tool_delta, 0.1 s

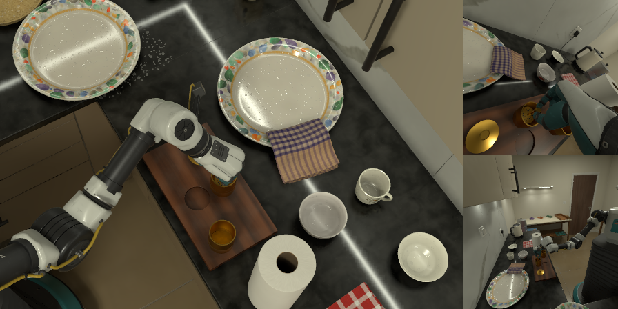R 68 1283 548, 1 100 0, 97 -1 -25, 0, tips 15 36 124, 16 59 126, 7 45 63, -10 43 56, -22 42 51. Camera 1404, 6 91 42, 100 -6 0

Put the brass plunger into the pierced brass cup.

R500500520500500500499t502512496i502488496m500500500r500500500l500500500
